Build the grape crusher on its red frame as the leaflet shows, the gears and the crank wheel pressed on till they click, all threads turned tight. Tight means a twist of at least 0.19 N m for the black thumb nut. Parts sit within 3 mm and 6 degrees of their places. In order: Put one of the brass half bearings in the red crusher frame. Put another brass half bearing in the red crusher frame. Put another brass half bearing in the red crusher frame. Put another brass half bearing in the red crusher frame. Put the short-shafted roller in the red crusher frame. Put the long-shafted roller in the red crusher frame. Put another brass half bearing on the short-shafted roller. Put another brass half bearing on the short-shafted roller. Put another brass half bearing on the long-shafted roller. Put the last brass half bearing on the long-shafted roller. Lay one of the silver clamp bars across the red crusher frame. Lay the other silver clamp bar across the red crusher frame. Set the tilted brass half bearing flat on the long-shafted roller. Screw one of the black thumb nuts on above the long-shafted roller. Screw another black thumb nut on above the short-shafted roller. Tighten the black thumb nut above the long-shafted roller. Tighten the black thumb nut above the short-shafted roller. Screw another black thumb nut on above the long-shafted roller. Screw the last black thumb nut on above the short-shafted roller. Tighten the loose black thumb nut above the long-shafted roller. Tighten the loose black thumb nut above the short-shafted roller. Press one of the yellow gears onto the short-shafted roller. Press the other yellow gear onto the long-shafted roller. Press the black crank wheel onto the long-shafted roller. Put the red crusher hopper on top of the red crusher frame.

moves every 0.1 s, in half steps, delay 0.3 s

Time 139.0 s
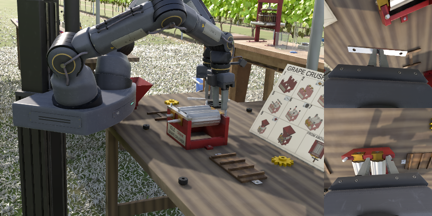C516 R558591609507600502545499411043e506507552 L553596653500600500400500506007e508476673

R457500392497448502500e457488411 L501450438504556495500
R453524381497450502500e453498404 L503462412507566496500
R451532379496452500500e449502409 L505474397507566496500
R454534383497454502500 L506484394505564497500
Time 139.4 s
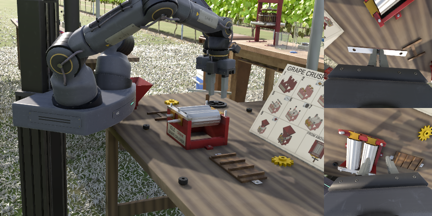C516 R552581596505600502573498432043e499501541 L553586649502600501406502533007e503472675

R454534383498454501500 L504490395505564497500
R452532384498454501500 L504504417505556497500
R452532384497454502500e435514432 L502522447505546497500
R453534381497452502500e433520436 L500532474503534498500
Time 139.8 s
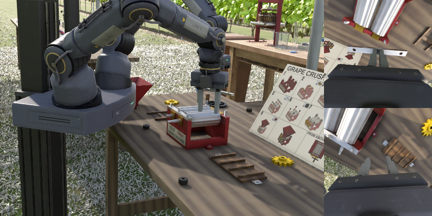C516 R542588569503600501593498462043e488500521 L554581627506600504433501575007e505473668

R454534383497452502500e433518443 L499532491500516500500
R454534387498454501500e436518451 L497520499
R455536389498454501500e439520456 L498508504500500500500
R459540403498456501500e451526465 L499500503
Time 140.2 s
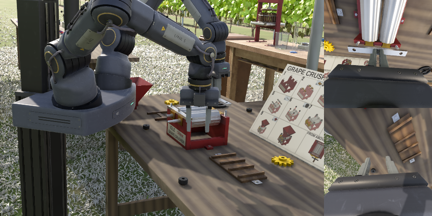C516 R532596543502600501600498497043e472503506 L555586616509599505460499591007e510477660

R472544430498462501500e474532474
R484544460498474501500e494532483
R493538485498486501500e505528490
R496526498
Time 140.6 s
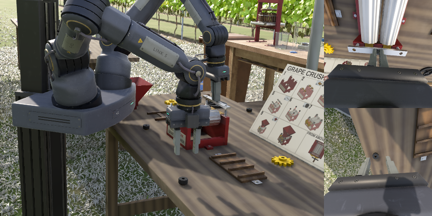C516 R522604520501600501595499530043e459507496 L555589616509599505460499592007e512478659

R498510504
R499500503
hold
hold
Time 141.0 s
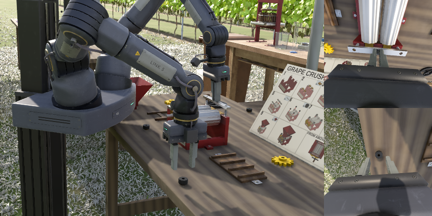C516 R521612517500600500592500539043e458512494 L555589616509599505460499592007e512478659

hold
hold
R499498506 L499498506
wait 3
R499508503 L498502501499500498500
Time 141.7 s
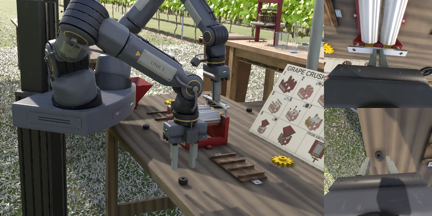C516 R521612517500600500592500539043e458512494 L555589616509599505460499592007e512478659

R501518502 L499506503498502497500
R503532501 L499506503
R503542501 L498506504
R500536500 L498506501
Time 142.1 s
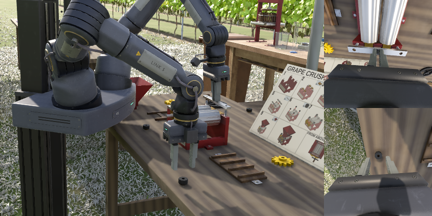C516 R521613517500600500592500539043e459513494 L555589617509599504460500592007e512478659

R498524501 L498506501
L498510501
L498514504
R498498501 L499514503
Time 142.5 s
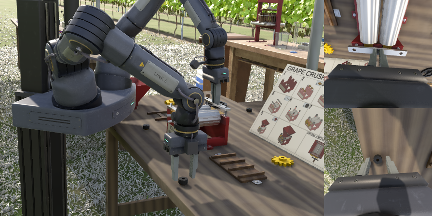C516 R522621517500600500592500539043e462518493 L555591617510599504461500592007e513479659

L499514503
L499510503
L499506503
hold
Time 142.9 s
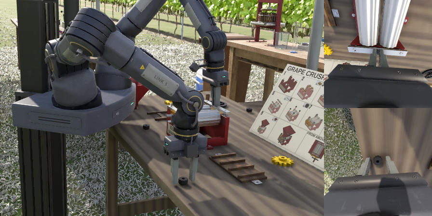C516 R522622517500600500592500539043e462519493 L555594617510599504461501592007e514480658

R499498503 L498500501
hold
hold
R498498501500500500460 L499500503500500500535
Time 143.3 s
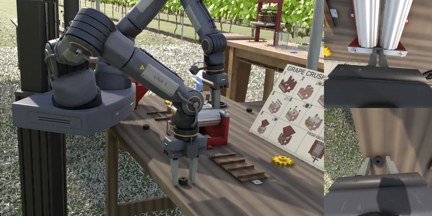C516 R522622517500600500592500539043e462519493 L555596617510599504461500592007e515481657

R498498501500500500460
R498498501500500500460
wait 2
R499498503500500500471
hold
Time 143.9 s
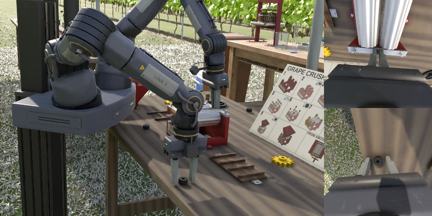C516 R522622517500600500592500539043e462519493 L555596617510599504461500592008e515481657

hold
R498496501 L497498502
R498482501 L496484500499498498500
R499466503500496500500 L498468504499496498500
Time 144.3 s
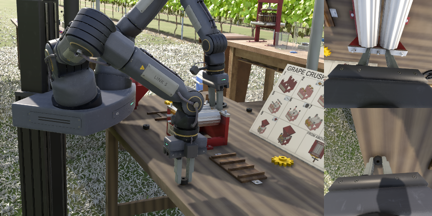C516 R522622517500600500592500539022e462519493 L555596617510599504461500592042e515481657

R503446512500484500500e490476504 L507458522498486501500
R510432527500472500500e496472509 L520458546497476502500
R524434560498458501500e521478518 L540480581497470502500
R540442593500450500500 L557506608495466503500
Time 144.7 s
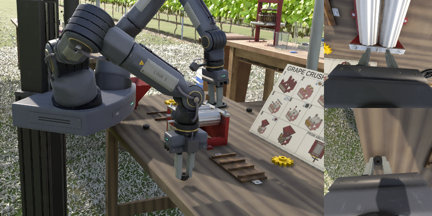C516 R522617517500600500591500542022e461517493 L555591617510599504458501591042e513479658

R551452610500448500500 L566520619494464502500
R553454616500446500500 L568524625496464500500
R551454617500444500500e577508546 L565524625497464502500
R549456614500446500500e574512550 L565522620497466502500
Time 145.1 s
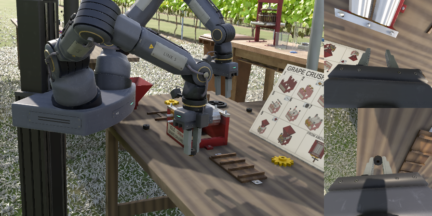C516 R529604532500600500573500568022e465512497 L565589636507600503438502578042e512478668

R550456615502446499500e575512559 L566522622497464502500
R550456613502448499500e572510565 L565524620497466502500
R550456613500448500500e572510575 L565522620498466501500
R550456613500448500500e570514584 L566522619499464503500
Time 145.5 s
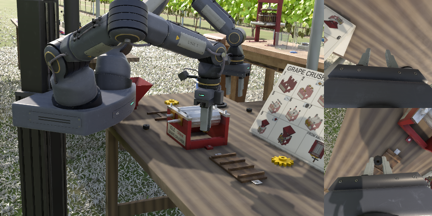C516 R541594557499600500539501592022e482512507 L581594663505600502419503559042e518485678

R549458611502446499500 L565524617499464503500
R546462606501448497500 L561526611498466501500
R539472594499452498500 L550532594498470501500
R529488572500460500500 L536540565500474500500
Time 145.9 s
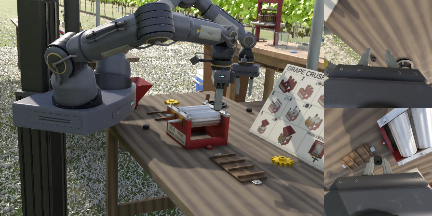C516 R553585582499600500499500600022e498515524 L596600689502600501406501535042e526498687

R518508539502470499500 L519540530500484500500
R505522508502484499500 L504532507500494500500
R499516498502492499500 L499518498502498499500
R496506498
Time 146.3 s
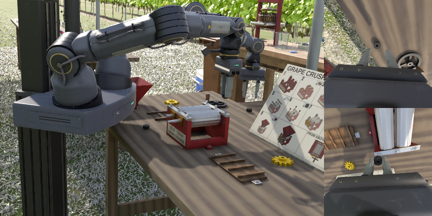C516 R561580601499600500466500594022e508516542 L606608707500600500401500513042e534517693

hold
hold
hold
hold
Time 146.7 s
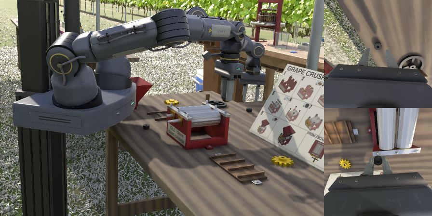C516 R561584601500600500460500592022e509518543 L606612707500600500401500512042e536521693

L496496498
R497498495 L497496495
Re503510498 L497496495
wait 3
R497508499499500498500 L497506499
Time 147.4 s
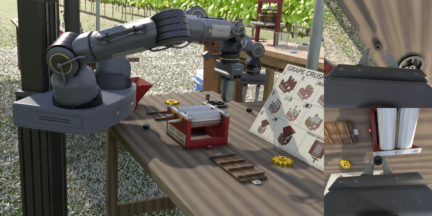C516 R561584601500600500461500592022e509519543 L606612707500600500401500512042e535521693

R499520498 L499518498
R499526498 L499532498
R499526498 L498542497
R497520499 L496538498
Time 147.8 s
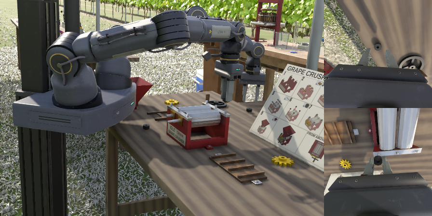C516 R561584601500600500461500592022e509520543 L606612707500600500401500512042e536521693

R497512499 L497524499
R497508499500500500500 L497508499
R499508498 L496502498
R499510498
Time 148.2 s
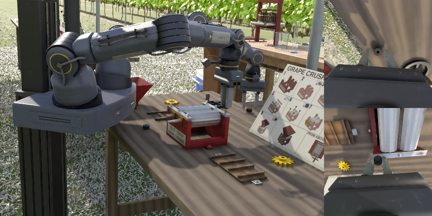C516 R562590601500600500461500592022e510522543 L606621707500600500401500512042e537527693

R497512499
hold
R497502499
hold
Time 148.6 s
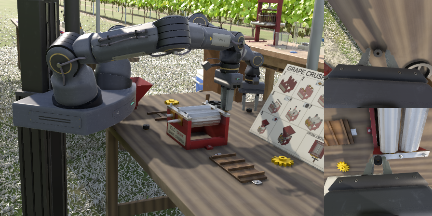C516 R562592601500600499461500592022e510523543 L606622707500600500401500512042e537528693

hold
R497502499500500500520 L499496498500500500460
L499496498500500500460
L497498499500500500460
L497498499
hold
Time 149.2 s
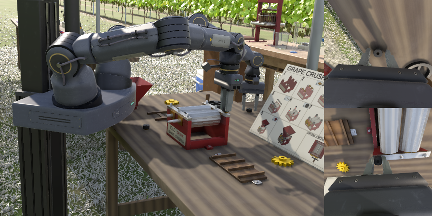C516 R562593601500600499461500592022e510523543 L606622707500600500401500512042e537528693

L499496498500500500474
hold
hold
R496490498 L496488498
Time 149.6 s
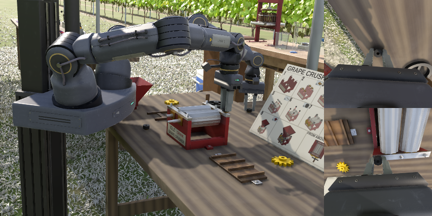C516 R562593601500600499461500592027e510523543 L606622707500600500401500512024e537528693

R497476499 L497474499
R504460491500504500500 L494452494502492499500
R512446474500512500500 L488430481500482500500
R528446444500518500500e490486485 L478416455500472500500
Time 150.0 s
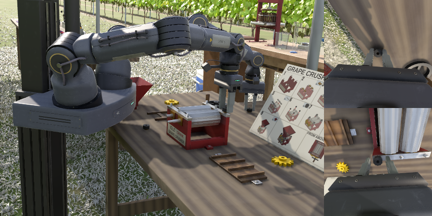C516 R562593601500600499461501592042e510523543 L607622707500600500401500512023e537528693

R549462409500522500500e490498478 L465416423500462500500
R563476386500524500500e496512479 L454418399500458500500
R564484381500524500500 L450424392501458502500
R561486390502522499500 L449424390499456503500e463420438
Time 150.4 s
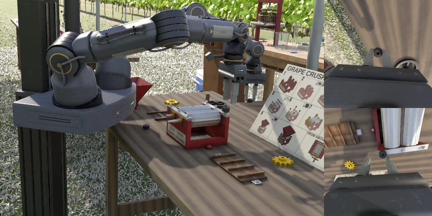C516 R565583595500600499468501595042e508519541 L604608702500600500400500500023e534515691

R549488409501518497500 L450426392498458501500
R539490430499512498500 L451430389500458500500
R525494453497508499500 L449436386500456500500
R513498475 L445450381498456501500
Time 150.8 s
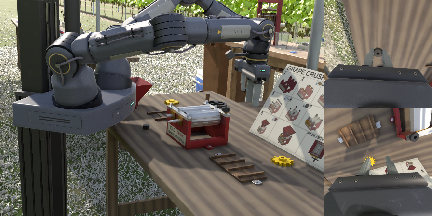C516 R579579570499600500485499599042e508521538 L594591680500600500405500468023e526494679

R504498491499502498500 L443472377499456503500
L443492373501454502500
R497498499 L443508370500456500500
L443518373500456500500
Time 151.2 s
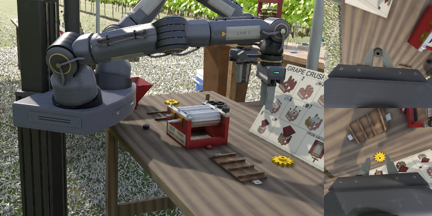C516 R585578559499600500492500600042e509523541 L583578655501600500421501439023e515481668

L445522376498456501500
L447520384498460501500
L455516403500466500500
L463512424500474500500e484510441
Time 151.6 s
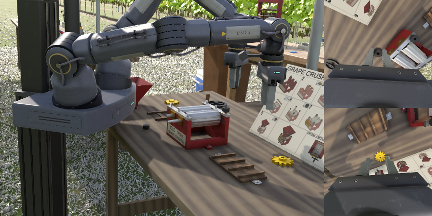C516 R586578559500600500493500600042e509523541 L571579627500600501445501417023e510477653

L476508447499482498500
L486504471499490498500
hold
hold
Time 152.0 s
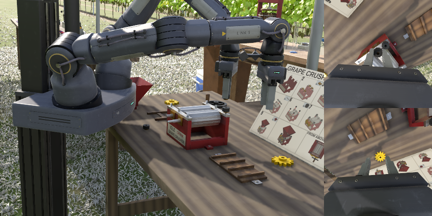C516 R586578559500600500493500600042e509523541 L561583606499600501468501405023e507479639

L498498501498500501500
L498498501
hold
hold
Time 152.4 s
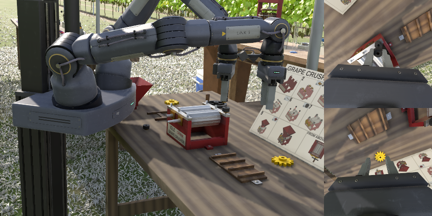C516 R586578559500600500493500600042e509523541 L560584602500600500473500404023e506479636

hold
R498498504 L498500504
hold
hold
hold
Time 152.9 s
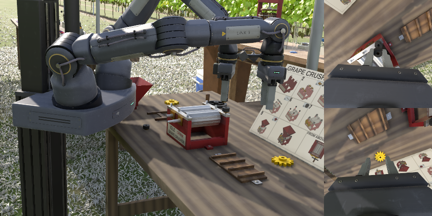C516 R586578559500600500493500600042e509523541 L560584602500600500473500404023e506479636

hold
B498495506
B494488518
B491479531
B488471541
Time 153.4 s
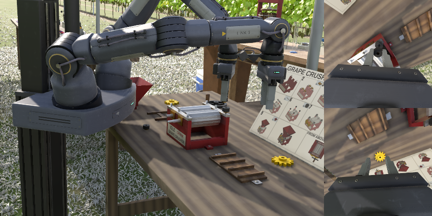C516 R586578559500600500492500600042e509523541 L560584602500600500473500404023e506479637

B484463552
B482457560
B481451568
B480448573
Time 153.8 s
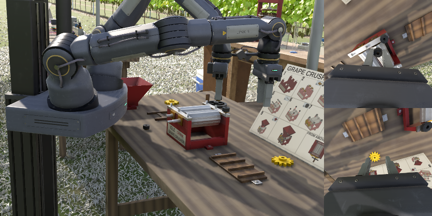C516 R584577567500600500482500598042e510523541 L554584607500600500483500401023e498479636

B479447575
B479447575
B479447576
B480450571
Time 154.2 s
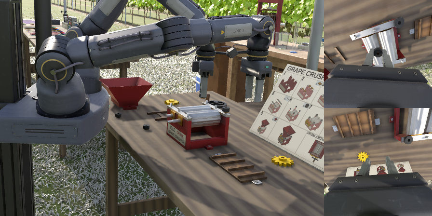C516 R578577581500600500462500592042e511523540 L540584614500600500504500400023e481479631

B482454564
B484461555
B486468547
B489475536
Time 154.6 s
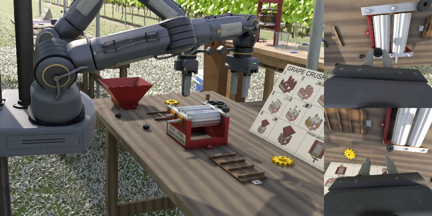C516 R569577595500600500443500582042e513523540 L525584618500600500526500403023e463479622

B493483524
B497493510
hold
hold
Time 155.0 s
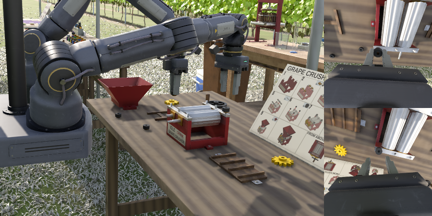C516 R563578601500600500432500574042e514523540 L516584619500600500538500408023e453479613

hold
hold
hold
hold
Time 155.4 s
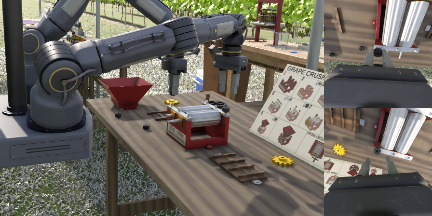C516 R563578602500600500432500573042e515523540 L516584620500600500539500408023e452479612

hold
L493504493
L490510488
L492510491
L495510496
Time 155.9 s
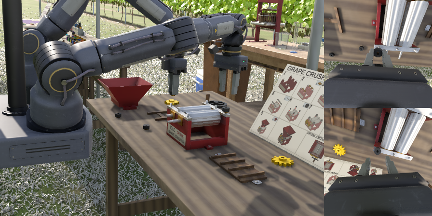C516 R563578602500600500432500573042e515523540 L516584619500600500539500408023e452479612

L497516499
L497522499
L497518499
L499512498
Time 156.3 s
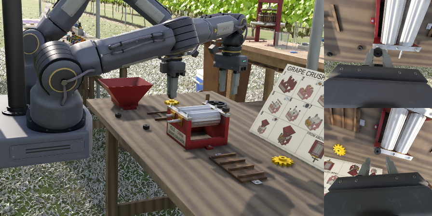C516 R563578602500600500432500573042e515523540 L514587617500600500539500408023e452480612

L497508499
L498508501
L498510501
L499512498
